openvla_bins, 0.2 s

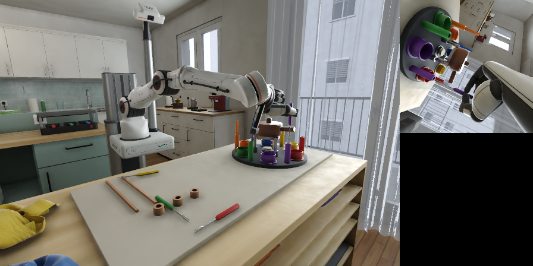R 350 -74 770, 94 20 27, -24 -17 96, 0, tips 24 51 154, 26 76 157, 9 62 94, -14 59 84, -31 58 76. Base. Camera 315, -3 -98 -20

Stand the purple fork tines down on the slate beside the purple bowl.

127 131 130 128 128 128 0 128 128 128 128 128 128 128 128 128 128 128 128 128 128 128 128 128 128
